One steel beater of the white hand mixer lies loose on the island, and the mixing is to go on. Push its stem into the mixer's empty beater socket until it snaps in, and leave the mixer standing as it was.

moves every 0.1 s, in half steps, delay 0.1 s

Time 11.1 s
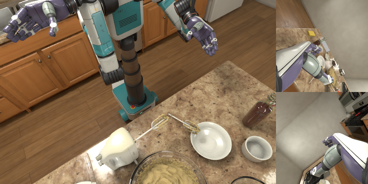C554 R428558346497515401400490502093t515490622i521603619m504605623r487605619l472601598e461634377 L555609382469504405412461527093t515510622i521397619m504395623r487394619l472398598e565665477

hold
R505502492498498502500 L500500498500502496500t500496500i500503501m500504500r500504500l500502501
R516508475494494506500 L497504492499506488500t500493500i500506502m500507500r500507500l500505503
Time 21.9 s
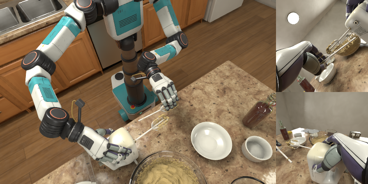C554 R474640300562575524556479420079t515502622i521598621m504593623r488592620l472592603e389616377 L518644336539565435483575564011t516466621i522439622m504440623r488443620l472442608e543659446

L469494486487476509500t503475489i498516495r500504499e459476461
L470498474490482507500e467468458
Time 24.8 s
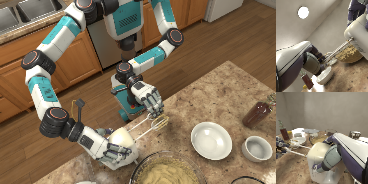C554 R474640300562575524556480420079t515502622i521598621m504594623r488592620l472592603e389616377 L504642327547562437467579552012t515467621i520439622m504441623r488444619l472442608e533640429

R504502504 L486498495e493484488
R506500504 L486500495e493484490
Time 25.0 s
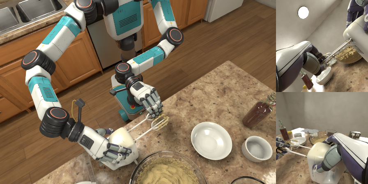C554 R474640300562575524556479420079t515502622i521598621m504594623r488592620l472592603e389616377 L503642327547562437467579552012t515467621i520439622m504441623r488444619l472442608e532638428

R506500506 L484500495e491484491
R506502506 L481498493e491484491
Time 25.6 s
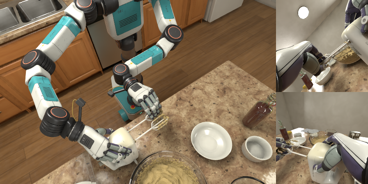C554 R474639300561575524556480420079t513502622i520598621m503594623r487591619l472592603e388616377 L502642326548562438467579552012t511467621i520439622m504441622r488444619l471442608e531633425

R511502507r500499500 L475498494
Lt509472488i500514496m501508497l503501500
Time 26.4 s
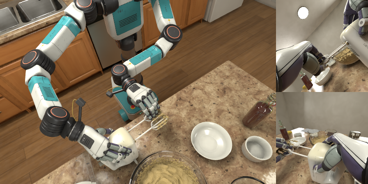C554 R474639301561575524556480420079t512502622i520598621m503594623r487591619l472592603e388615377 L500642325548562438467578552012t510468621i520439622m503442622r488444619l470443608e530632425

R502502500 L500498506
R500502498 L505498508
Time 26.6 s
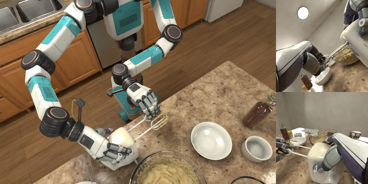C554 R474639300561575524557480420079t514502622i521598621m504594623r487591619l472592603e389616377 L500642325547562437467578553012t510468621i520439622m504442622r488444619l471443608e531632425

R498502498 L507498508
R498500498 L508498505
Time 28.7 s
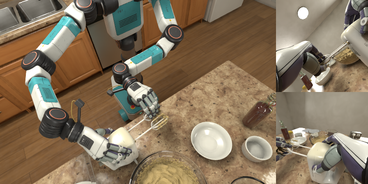C554 R474640300561575525558480421083t515500622i522601620m504596623r487593619l472592603e389616377 L501642326547562437467578553016t512470621i521437623m504441622r488443619l472442608e532633425

Rt500491500i500504499m500507500r500509500l500507497 Lt501507500i500493500m500491501r500491500l501495500
Rt500489500m500508500r500509501l500508496 Lt502510500i500490500m500488501r500490500l500487500
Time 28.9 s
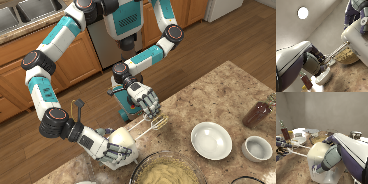C554 R474640300561575525558480421087t516498622i522602619m504598623r487595619l472594602e389616377 L501642326547562437467578553019t512471621i521435623m504439622r488441619l472440608e532633425

Rt500493500i500501500 Lt502510501i500490500m500487501r500487500l499485500
Lt502509501i500490500m500489500r500488500l500487499
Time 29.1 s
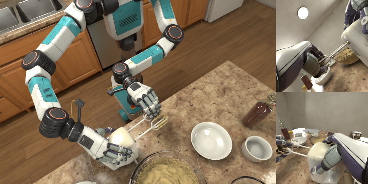C554 R474640301561575525558480421093t516490622i522604619m504603623r487602620l472600599e389616377 L501642326547562437467578553033t514478621i521429623m503430623r488434619l472432608e532633425

Rr500503499 Lt501505500i500494500r500489500l500490499
Ll501494499
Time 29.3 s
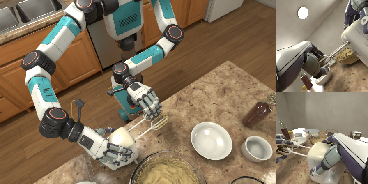C554 R474640300561575525558480421093t515489622i522604619m504605623r487603620l472601599e389616377 L501642326547562437467578553045t515483622i521423623m503423623r488425619l472424607e532633425

hold
R498496498 L498496504
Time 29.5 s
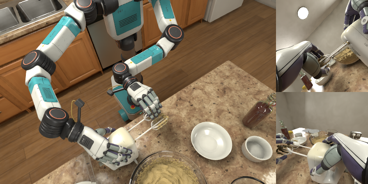C554 R474640300561575525558480421093t515489622i522604619m504605623r487605619l472601599e389616377 L501642326547562437467578553048t515484622i521421623m503422623r488421619l472420607e532633425

R487486493500502500500 L491486517
R477474490 L489472533
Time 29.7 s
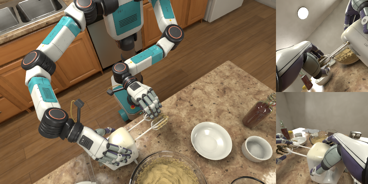C554 R473639300561575525557480421093t515489622i522604619m504605623r487606619l472601599e389616377 L500641327547562437467578553048t515484622i521421623m503421623r488421619l473419607e532633425

R465460487 L492452549500504500500
R459448483 L504440558500510500500e559468505
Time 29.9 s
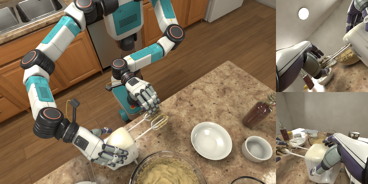C554 R470636299561575525557480420093t515489622i522604619m504605623r487606619l472601599e389615377 L499638331547562437468578553048t515484622i521421623m503421623r488421619l473419607e534633426

R459438483 L535440558500514500500e589454515
R463438487 L556444552500518500500e603464532
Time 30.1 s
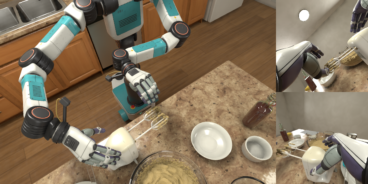C554 R465630297561575525557480420093t515489622i522604619m504605623r487606619l472601599e388613376 L500631337543562434470579554048t515484622i521421623m503421623r488421619l473419607e540630426

R469444490 L560452546500518500500e595476541
R477452492 L551460538500516500500e577480540
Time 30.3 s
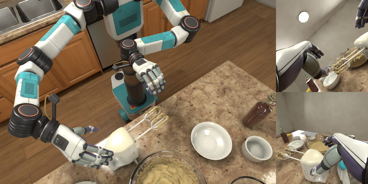C554 R461623295561575524557480420093t515489622i522604619m504605623r487606619l472601599e388610376 L507625343539562431474579556048t515484622i521421623m503421623r488421619l473419607e551626429

R483464493 L536470527500512500500
R490476497 L523480518500508500500
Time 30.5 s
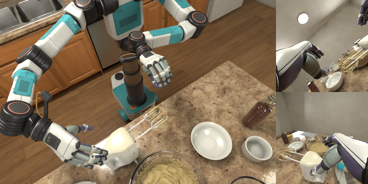C554 R460619294561575524557480420093t515489622i522604619m504605623r487606619l472601599e389608375 L511622346535562430477579557048t515484622i521421623m503421623r488421619l473419607e560624434

R494488498 L511490509
R498496500 L502496502
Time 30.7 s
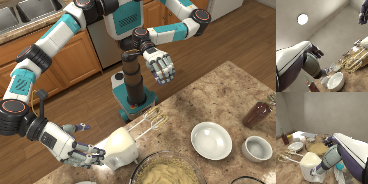C554 R458616294561575525557480420093t515489622i522604619m504605623r487606619l472601599e390607375 L514619348533562428479579558048t515484622i521421623m503421623r488421619l473419607e564623437

hold
hold
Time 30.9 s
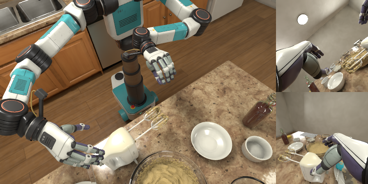C554 R458616294561575525557480420093t515489622i522604619m504605623r487606619l472601599e390607375 L514619348533562428479579558048t515484622i521421623m503421623r488421619l473419607e565623437

hold
hold
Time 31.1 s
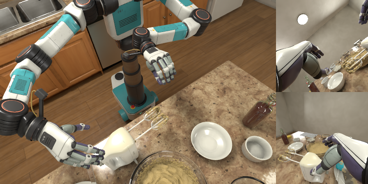C554 R458616294561575525557480420093t515489622i522604619m504605623r487606619l472601599e390607375 L514619348533562428479579558048t515484622i521421623m503421623r488421619l473419607e565623437

hold
hold
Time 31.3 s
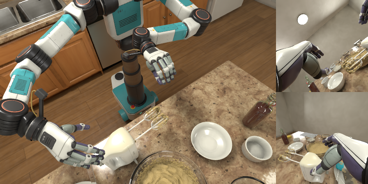C554 R458616294561575525557480420093t515489622i522604619m504605623r487606619l472601599e390607375 L514619348533562428479579558048t515484622i521421623m503421623r488421619l473419607e564623437

hold
hold
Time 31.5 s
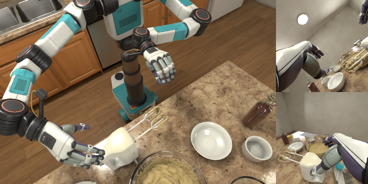C554 R458616294561575525557480420093t515489622i522604619m504605623r487606619l472601599e390607375 L514619348533562428479579558048t515484622i521421623m503421623r488421619l473419607e564623437

hold
hold
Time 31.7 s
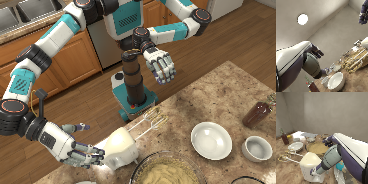C554 R458616294561575525557480420093t515489622i522604619m504605623r487606619l472601599e390607375 L514619348533562428479579558048t515484622i521421623m503421623r488421619l473419607e564623437

done
